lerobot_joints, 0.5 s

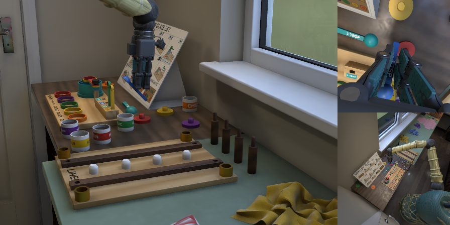R joints 135 42 32 94 -55 -72 -145, 766 -370 117, -8 1 -100, -14 -99 0, 12. Torso joints 504. Base. Camera 89 -1734 497, 47 83 -30, 87 -50 0
{"j1.pos": 135.2, "j2.pos": 42.5, "j3.pos": 32.1, "j4.pos": 94.1, "j5.pos": -55.0, "j6.pos": -71.5, "j7.pos": -144.8, "grip.pos": 11, "t1.pos": 503.6, "forward.pos": 0.0, "left.pos": 0.0, "turn_left.pos": 0.0}

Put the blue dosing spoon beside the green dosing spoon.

{"j1.pos": 125.7, "j2.pos": 35.6, "j3.pos": 34.5, "j4.pos": 83.7, "j5.pos": -31.9, "j6.pos": -100.8, "j7.pos": -148.0, "grip.pos": 7, "t1.pos": 503.8, "forward.pos": 0.0, "left.pos": 0.0, "turn_left.pos": 0.0}
